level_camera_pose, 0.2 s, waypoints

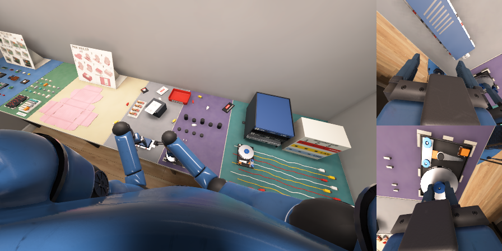R -94 782 274, 0 100 0, 4 0 -100, 29. L -323 749 305, 0 100 0, 94 0 35, 94. Base. Camera 821, 0 85 53, 100 0 0
R476695318500600500504500400029 L419687326500600500594500535094 B500500500

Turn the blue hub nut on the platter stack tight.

R476695319500600500456500410019
